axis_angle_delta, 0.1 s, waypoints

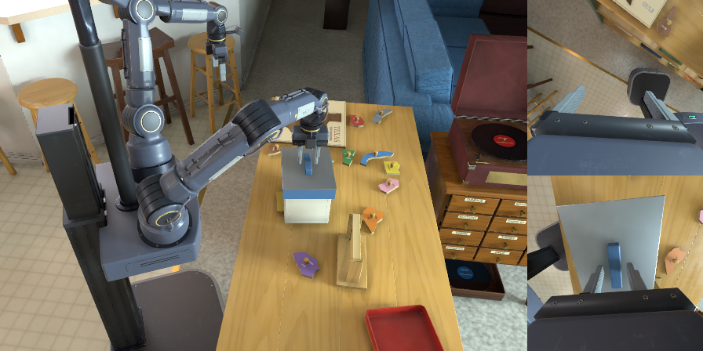R 550 -47 201, 0 0 -100, 95 -30 0, 42. L 381 461 294, 0 0 -100, 0 -100 0, 110. Base. Camera 49 -1127 1145, 23 72 -65, 95 -31 0

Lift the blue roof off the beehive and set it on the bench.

right position: 0.0 0.0 -1.6; rotation: 0.58 -0.78 -0.24 0.4; gripper: 0.0
left position: 0.0 0.0 0.0; rotation: 0.65 -0.76 -0.05 0.1
base: 0.0 0.0 0.0
